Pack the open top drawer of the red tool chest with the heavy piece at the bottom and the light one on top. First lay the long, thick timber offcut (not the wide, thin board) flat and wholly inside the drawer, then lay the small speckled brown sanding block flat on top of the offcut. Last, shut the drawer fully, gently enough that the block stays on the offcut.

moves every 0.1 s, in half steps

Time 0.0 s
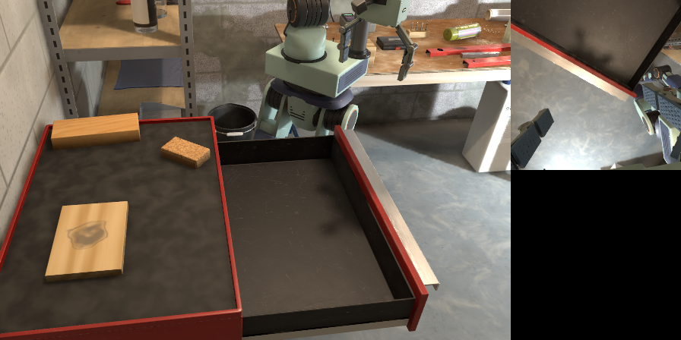C537 R575628513501600500420500560138e555545597

R500500500500500500489
R488502500
R471506503500502500500
R446510505500506500500
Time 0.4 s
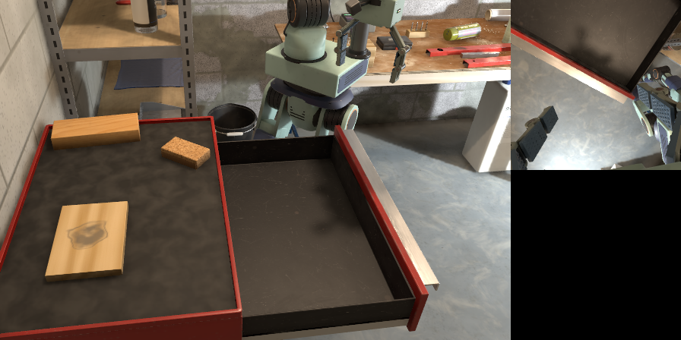C537 R571629514500600500421500561127e554545598

R422512508500510500500
R406514509500512500500
R395518512500512500500
R392520511499512503500
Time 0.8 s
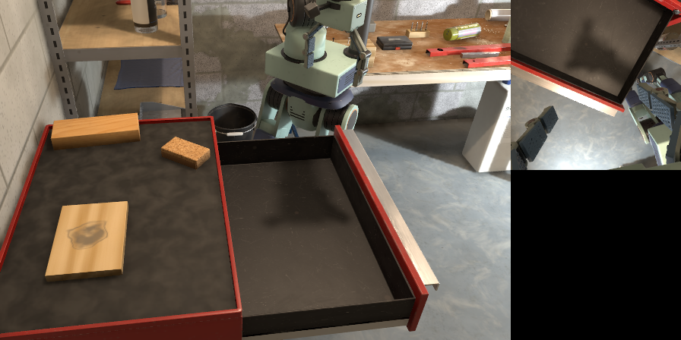C537 R550632515501600500427501568127e550544601

R394518510499514503500
R391518509499514503500
R390520510501514502500
R392520511501516502500
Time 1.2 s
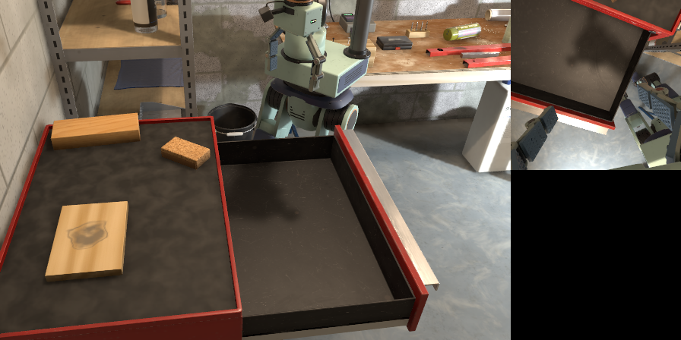C537 R527636518500600500434500575127e546544600

R393518508499516503500
R393518508499516503500
R392518511499516503500
R392518511499516503500
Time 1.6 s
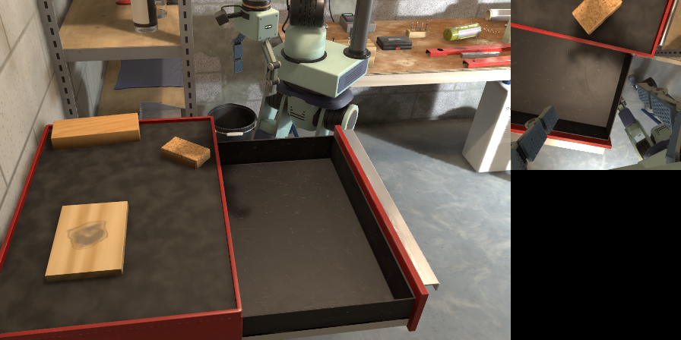C537 R503640519499600500444500583127e542545596

R392518511499516503500
R394520510498514501500
R391520509498514501500
R392518511499516503500
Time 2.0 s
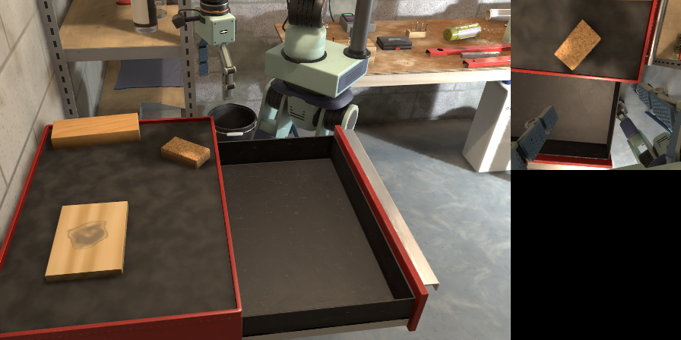C537 R480645521499600499454500589127e534549588

R392518511499516503500
R396518509499514503500e458530458
R391520509499514503500
R393520508499514503500
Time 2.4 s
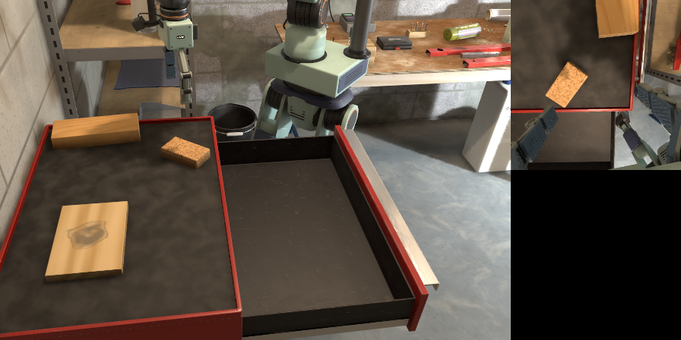C537 R457649523498600500464500593127e524556579

R392520511499514503500
R391520512499514503500
R393520508498514501500
R391518509498512501500
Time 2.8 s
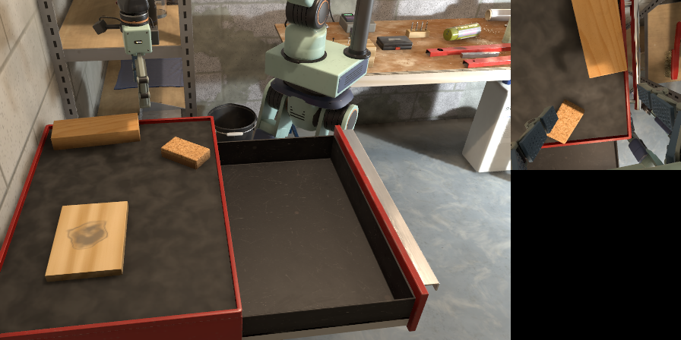C537 R433653525498600500474500596127e510566573

R391518509499510503500
R396520509499506503500
R405518508
R418514506
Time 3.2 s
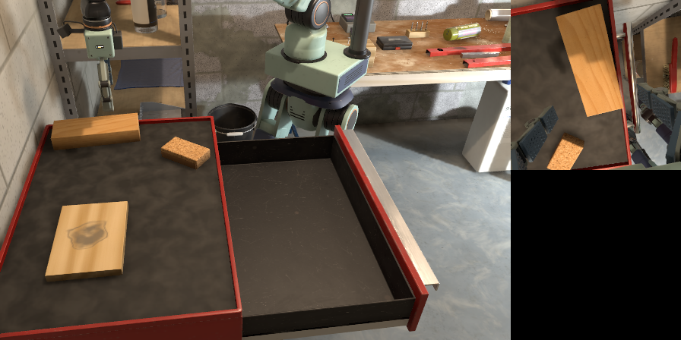C537 R412656527497600500477499597127e492583571

R438510505
R465506501
hold
hold
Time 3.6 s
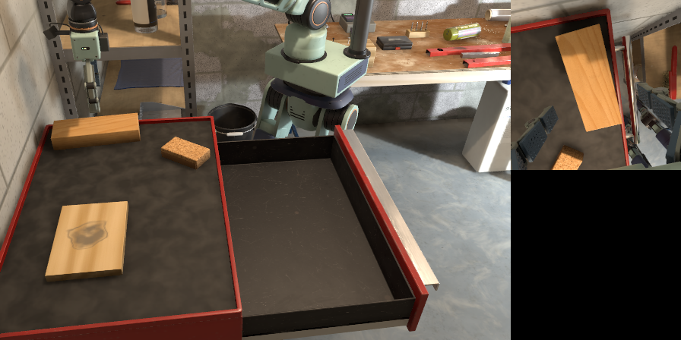C537 R405658528497600500477500597127e483594572

hold
R499502498
R496516498
R494536494500502500500
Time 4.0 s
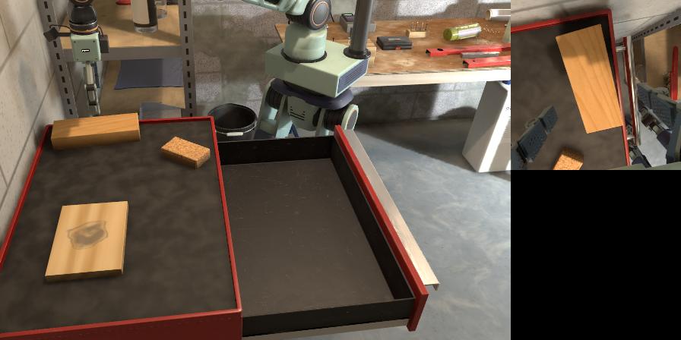C537 R405660527497600499477500597127e483594572

R490558492
R489572491498500501500
R491574494
R495566496
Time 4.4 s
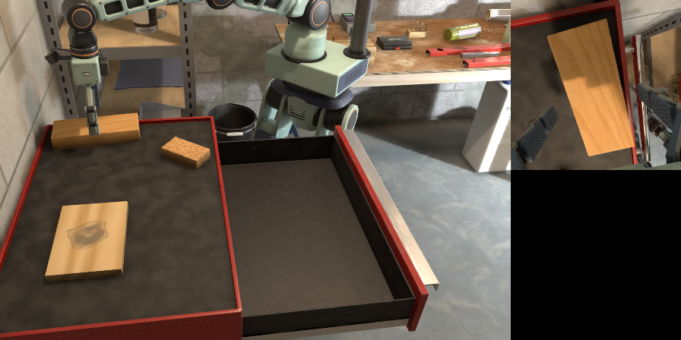C537 R403675526497600499478500597127e481599570

R497550499
R498532501
R498516501
hold
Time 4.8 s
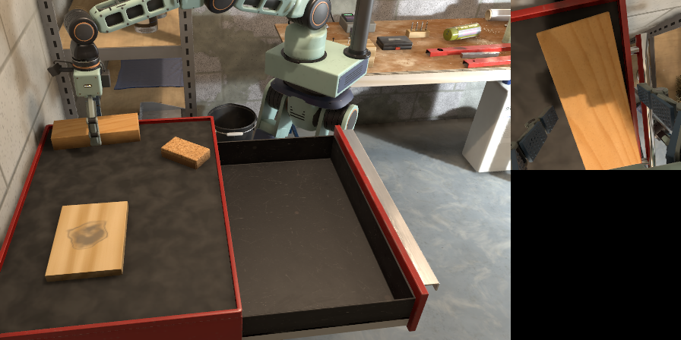C537 R402681526496600499478500597127e481602569

hold
R500498500500500500460
R500500500500500500460
R500500500500500500460
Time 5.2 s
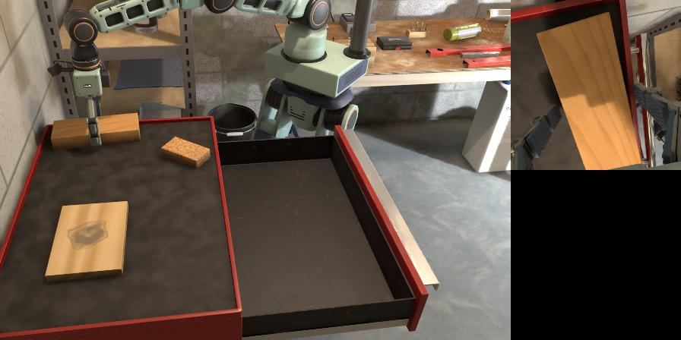C537 R402681526496600499478500597112e481602569

R500500500500500500460
R500500500500500500470
hold
hold
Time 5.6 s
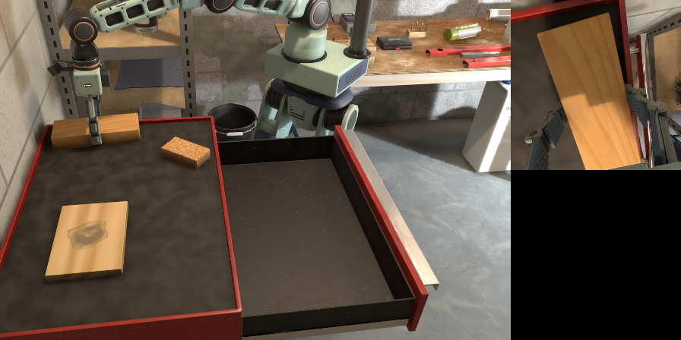C537 R402681526496600499478500597088e481602569

hold
hold
hold
R503484498
R509464496
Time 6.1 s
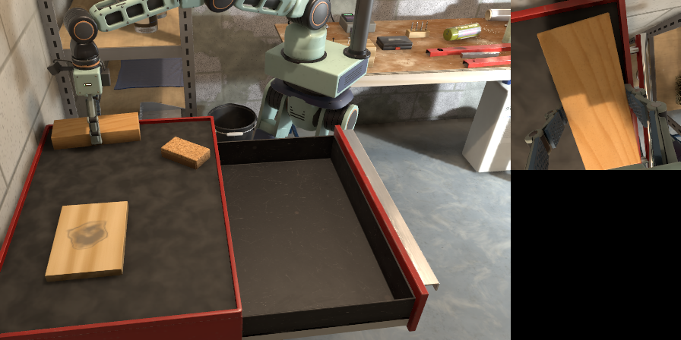C537 R403679525496600499478500597088e481601569

R523436492
R540422488
R565430479500490500500
R585452473502480499500
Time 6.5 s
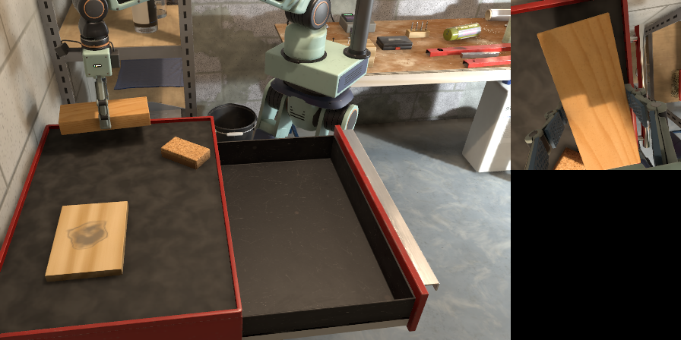C537 R413665522496600498473501596088e489589569

R598474467502470499500e577428485
R601490467502466499500e573438490
R597498470500464500500e564446499
R591498471501462497500
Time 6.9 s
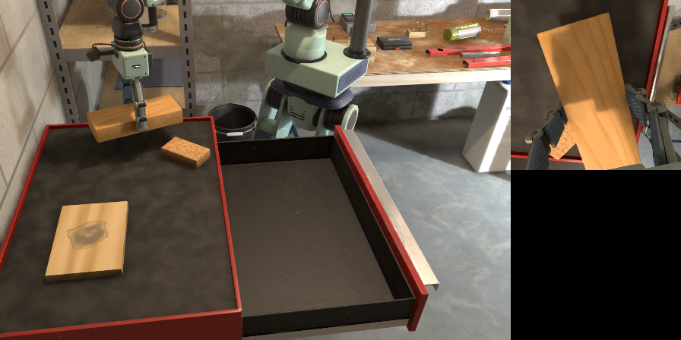C537 R435664515496600498449500586088e504574567

R588496473501462497500
R583496474502464499500
R585496473500464500500
R581496473500464500500
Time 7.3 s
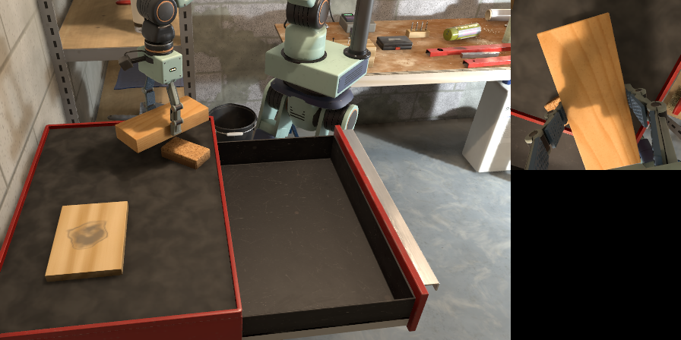C537 R453663510497600497427500568088e514567569

R581498473501464497500
R581498473501464497500
R579498474500464500500
R582498475500464500500
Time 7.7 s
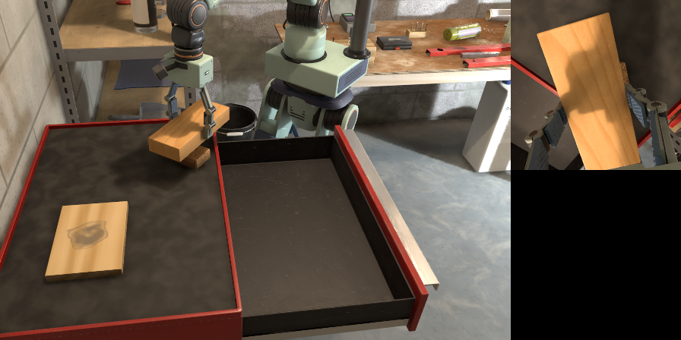C537 R470664504498600497411499546088e522562571

R582496475502464499500
R582498472501464497500
R584498471499464498500
R585498473500464500500
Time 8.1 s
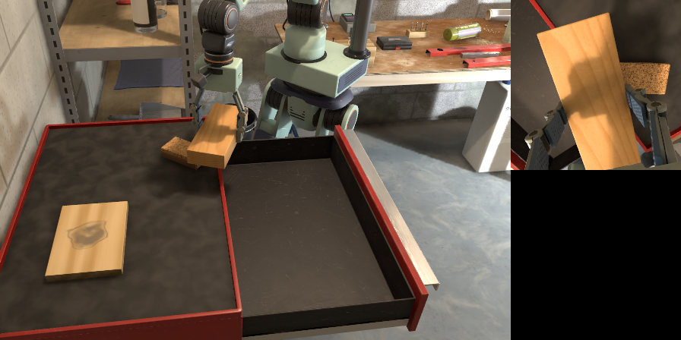C537 R489664498499600496402500520088e527560571

R591496471500464500500
R594498469499464498500
R597504470502464499500
R599512468502468499500
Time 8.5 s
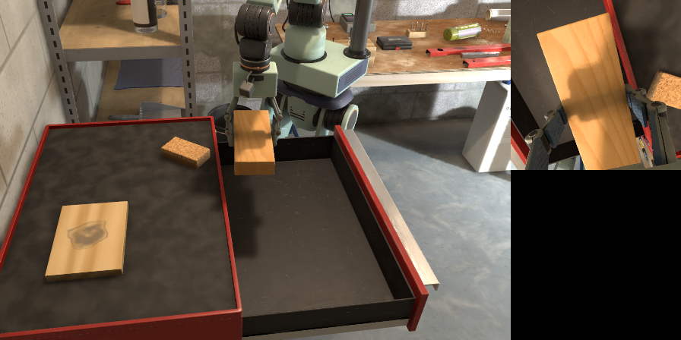C537 R510664492500600497400500493088e533559571

R599528468499478498500
R591544471e537516473
R579564474e533524464
R563580480500500500500
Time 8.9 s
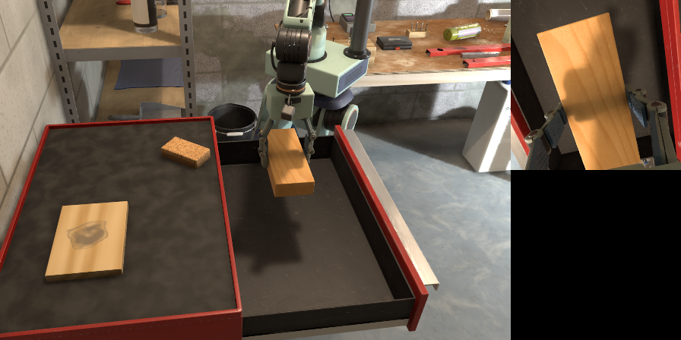C537 R528676486501600497401500486088e540563565

R542594487
R526600492
R514602496
R504600499
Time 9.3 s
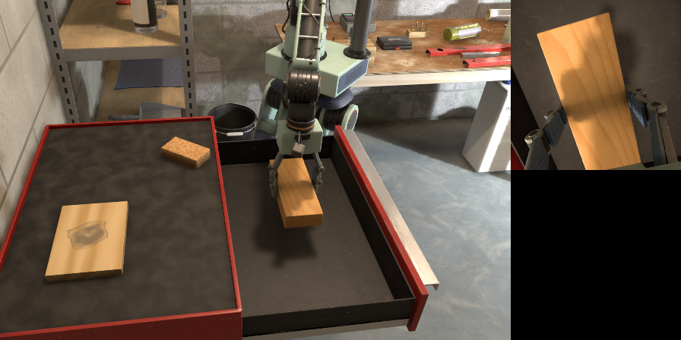C537 R533698484501600497401500486088e542572555

R501586502
R499570503
R498550501
R498530501
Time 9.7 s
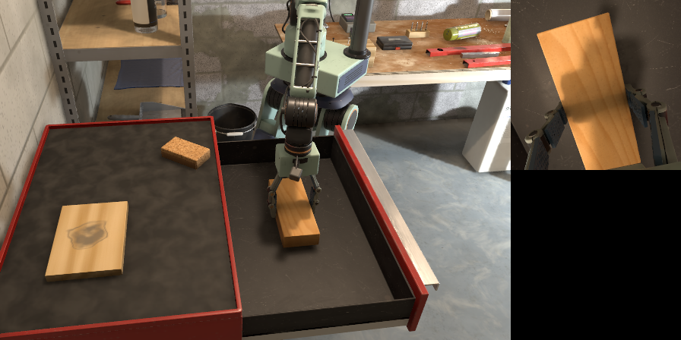C537 R533713484501600497401500486088e541580548

R500512500
hold
R500498500
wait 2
R500502500
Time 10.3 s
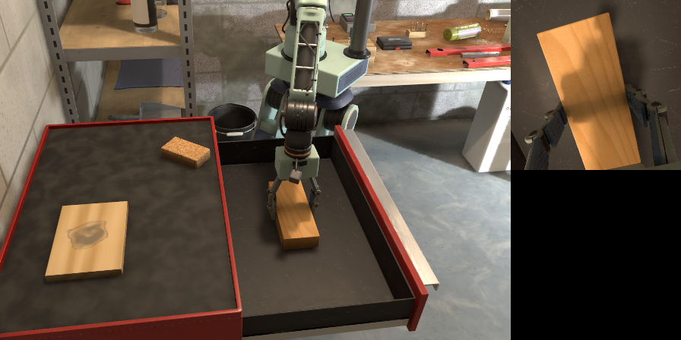C537 R533714484501600497401500486088e541582548

R500506500
R500508500
R500508500
R500506500
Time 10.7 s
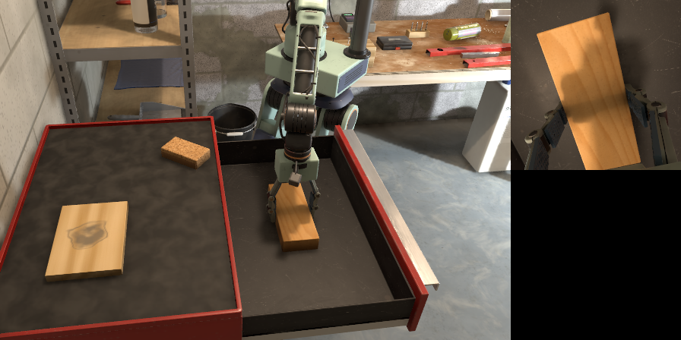C537 R533716484501600496401500486088e541583547

R501508502
R501510502
R500498500
hold
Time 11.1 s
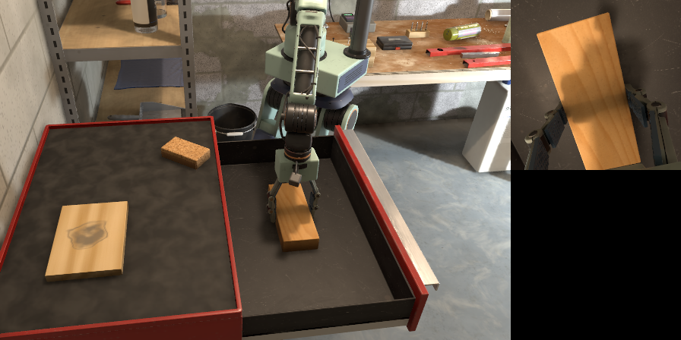C537 R533716484501600496401500486088e541583547

hold
hold
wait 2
R501500502500500500527
hold
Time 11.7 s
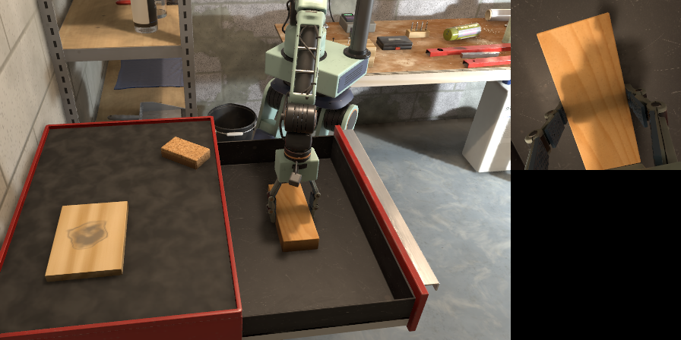C537 R533716484501600496401500486089e541583547

hold
hold
hold
hold
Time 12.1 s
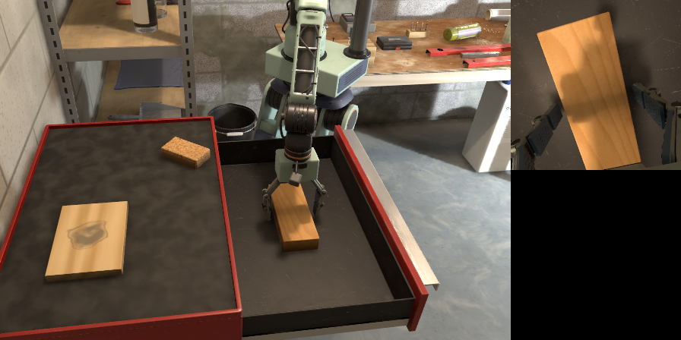C537 R533716484501600496401500486115e541583547

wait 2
R500482500
R500460500
R500432500
R498414501501498502500
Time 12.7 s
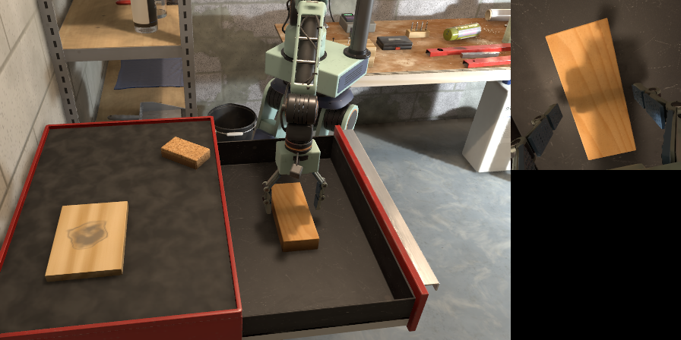C537 R533708484501600496401500486115e541578550

R494400499501490502500
R489394502503480501500
R477394505502472499500
R468398509502468499485
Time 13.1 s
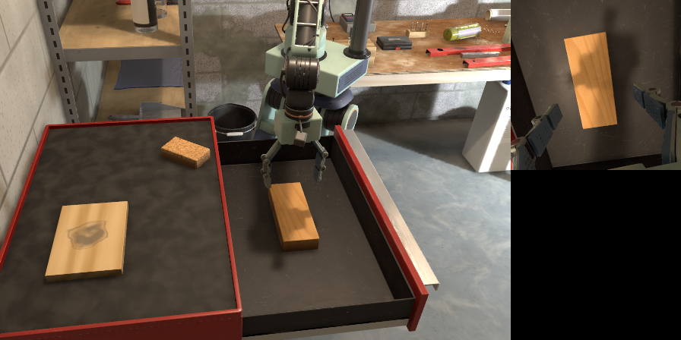C537 R531685485500600497404499473115e540567560

R452408515503466501500
R439416516503464501500
R423432522503464501500
R412446527503462501500
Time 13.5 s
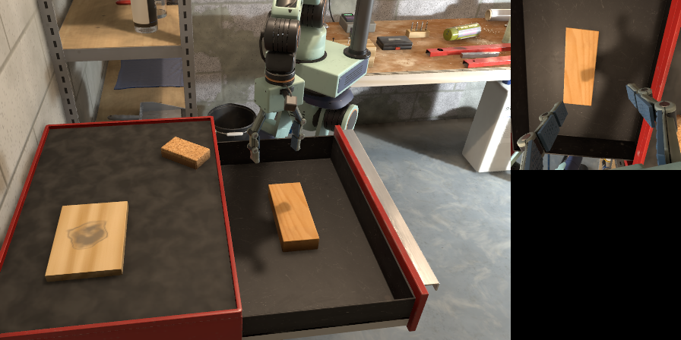C537 R518667489501600498414499449100e533561568

R405462527503462501500
R402476529501464502500
R396486530501464502500
R394494532501464502500
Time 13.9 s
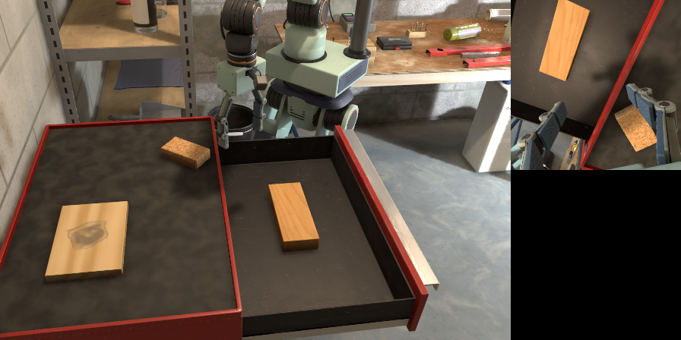C537 R496661495500600499432499427100e524560573

R396500530503466501500
R396502530503470501500
R403504530501480502500
R409502529499488503500e468514502
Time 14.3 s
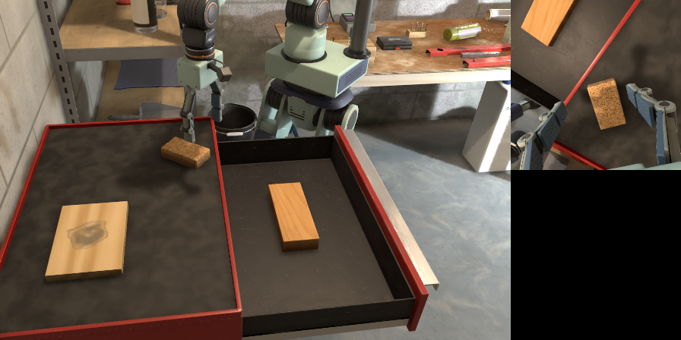C537 R474661501500600500449500414100e513563574

R431502519
R453500512
R474502508
hold
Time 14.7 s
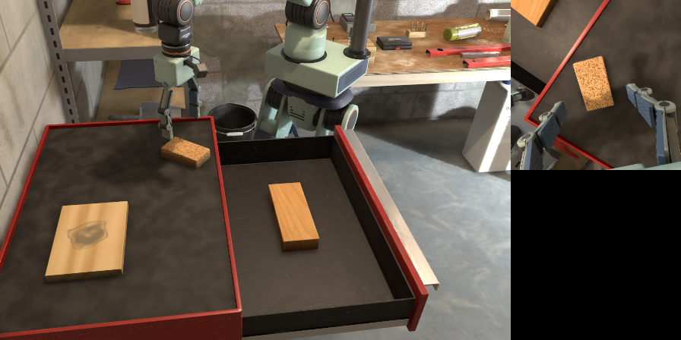C537 R463661505500600500451500413100e509565575

hold
hold
R503514501
R503530501
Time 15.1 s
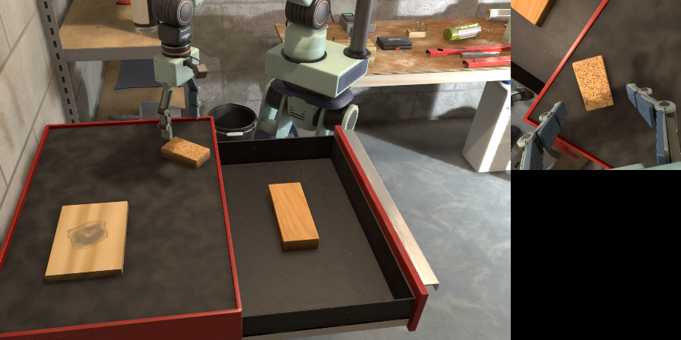C537 R463662505499600500451499413100e509565574

R504550499502500499500
R504562499
R506564501
R506554501
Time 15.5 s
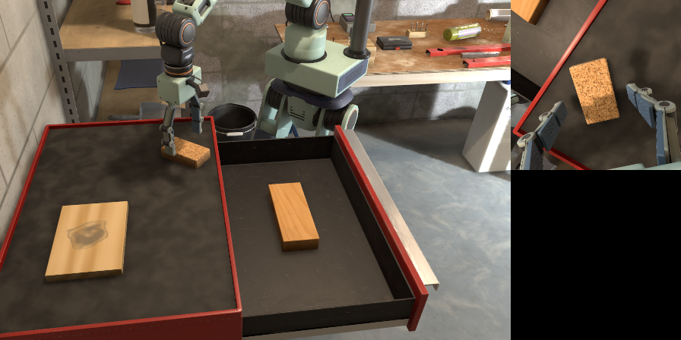C537 R464674505500600500451500413100e507569572

R503540501
R502528499
R500512500
R501504502
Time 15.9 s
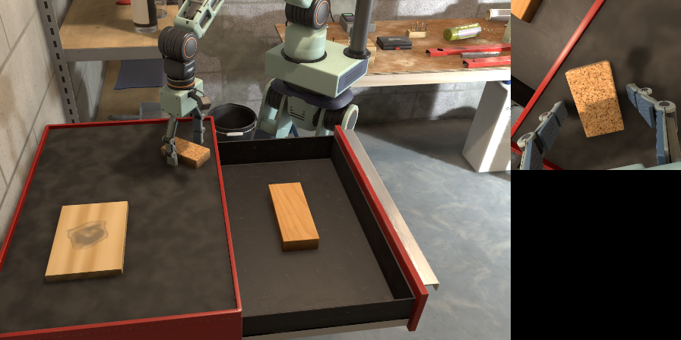C537 R464681505500600500451500413100e506571570

hold
R500500500500500500460
R500500500500500500460
R500500500500500500460
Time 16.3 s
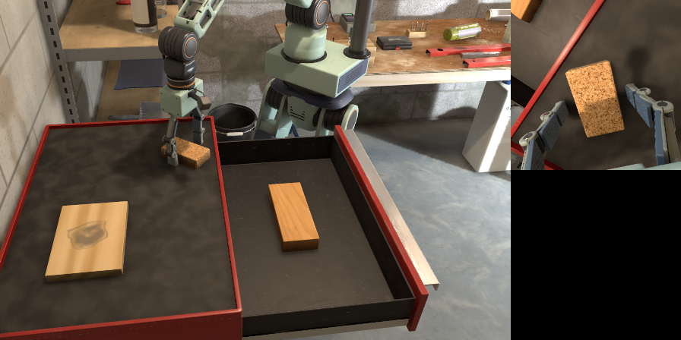C537 R464681505500600500451500413093e506571570

R500500500500500500461
hold
hold
hold
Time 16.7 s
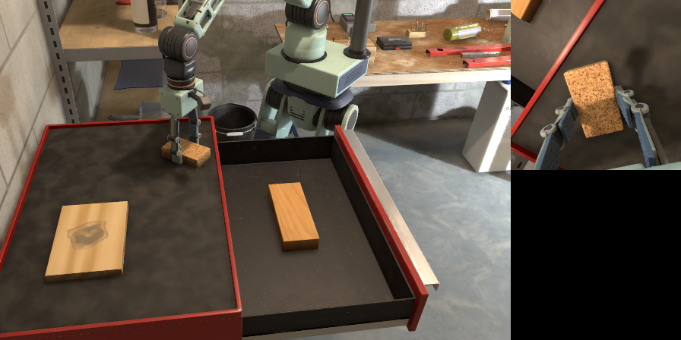C537 R464681505500600500451500413061e506571570

hold
R500500500500500500493
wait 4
R503480498
R509460496
R524438493500504500500
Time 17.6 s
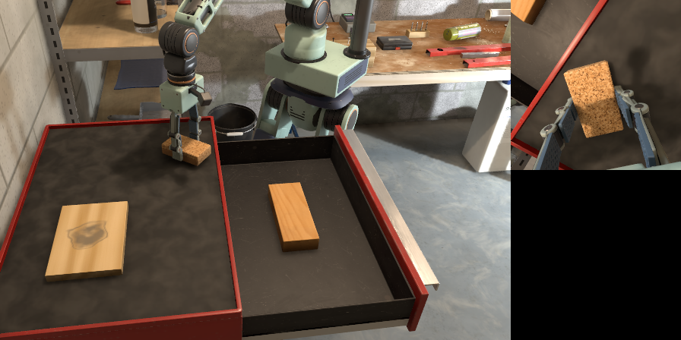C537 R465677504500600500451500413061e508569571

R542426487500512500500
R563438480500524500500
R581458473500532500500
R586482474500536500500
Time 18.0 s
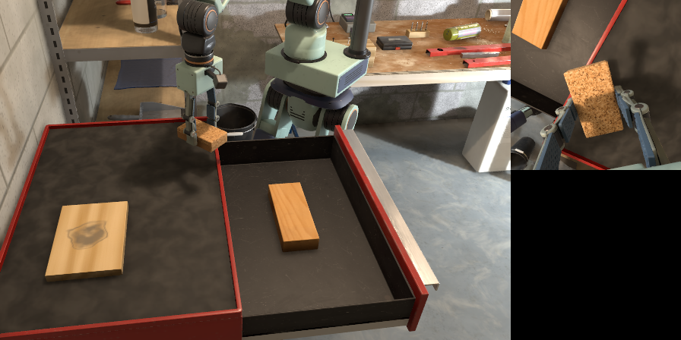C537 R478664501499600500438500422061e516563573

R586492474500538500500
R583498474499538498500
R581500473499538498500
R579502474502538499500
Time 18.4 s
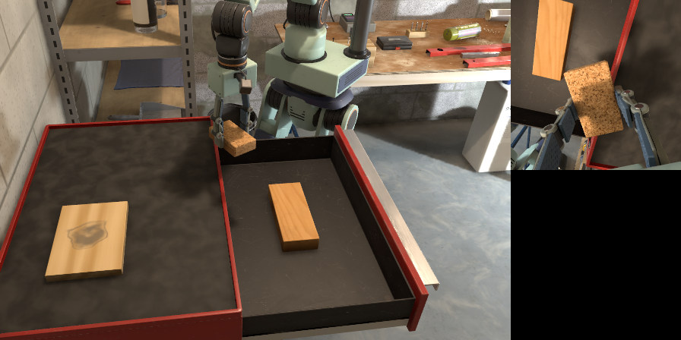C537 R496663495500600500418500443061e525560571

R582504475500536500500
R583510474499538498500
R584516476499538498500
R583530474500536500500
